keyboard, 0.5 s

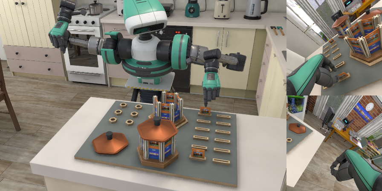R -403 431 1301, 0 100 0, -38 0 -92, 0, tips 13 41 123, 19 51 125, 6 44 68, -10 41 60, -21 40 55. L 266 631 1103, -2 100 -10, 19 10 98, 4, tips 15 -33 125, 15 -61 126, 7 -43 75, -10 -40 66, -21 -39 60. Base. Camera 718, -1 47 88, 100 3 0

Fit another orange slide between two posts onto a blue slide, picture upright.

L> f18 w1 x4 thumb 0 -6 0 index 1 7 0
